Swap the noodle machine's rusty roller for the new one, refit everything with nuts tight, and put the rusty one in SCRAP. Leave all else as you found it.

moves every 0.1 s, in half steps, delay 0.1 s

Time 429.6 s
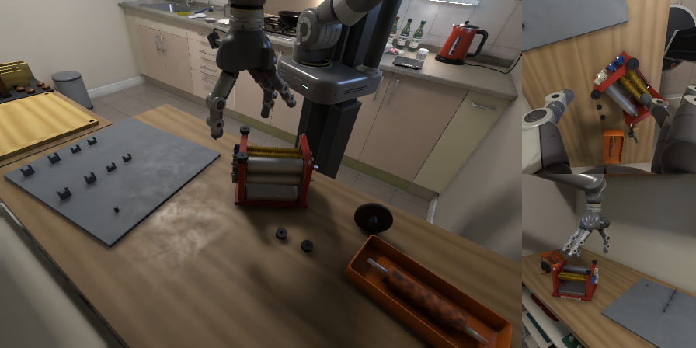C540 R495563375500600500564500577115t500426676i530625657m500565678r470625657e583477416

R502512558502408501500t500508500m500488500
R500516553502414501500t500509500m500488500
R500522539502434501500t500509500m500488500
R500524524500460500500t500510500m500488500
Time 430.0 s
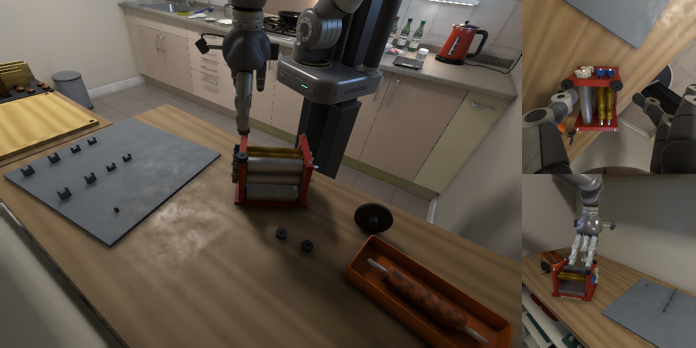C540 R495566388500600500496500600093t500434676i530625657m500551678r470625657e577461430

R501518512500482500500t500510500m500488500
Rt500510500m500488500
R500500500502500501500t500509500m500488500
Rt500511500m500495500
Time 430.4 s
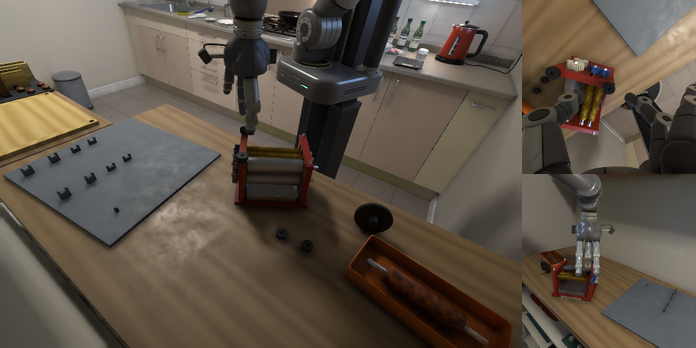C540 R495570392500600500477500597068t500445676i530625657m500537678r470625657e574458433

Rt500511500m500495500
Rt500512499
Rt500512499
Rt500513500
